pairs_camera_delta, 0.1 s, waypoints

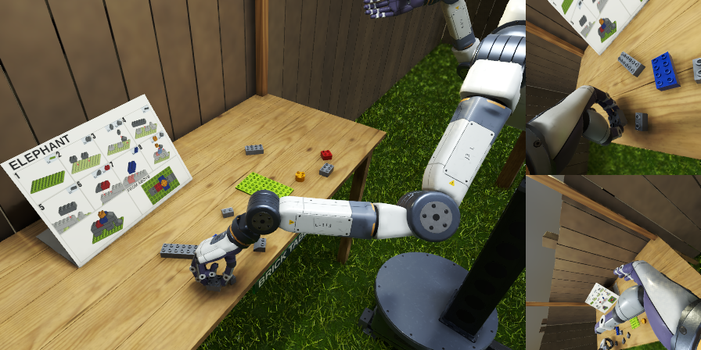R 372 -551 1107, -79 32 -52, -58 -11 81, 96, tips 15 -12 123, 21 106 124, 4 106 125, -13 107 122, -28 104 102. L -110 238 814, -6 93 37, 98 11 -13, 26, tips 15 -26 124, 23 -67 125, 7 -67 125, -10 -40 64, -21 -39 58. Base. Camera 735, 0 -79 -62

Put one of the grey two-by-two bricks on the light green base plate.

R: position x=+0 y=+0 z=+0 | L: position x=+8 y=-44 z=+19 rotation rx=+0.0 ry=-0.7 rz=-1.1 grip=-14 thumb thumb_x=+3 thumb_y=-33 thumb_z=-13 index index_x=-2 index_y=+17 index_z=-6 middle middle_x=-1 middle_y=+17 middle_z=-7 ring ring_x=+0 ring_y=+0 ring_z=-3 little little_x=+1 little_y=+0 little_z=-2 | base forward=+0 left=+0 turn_left=+0.0
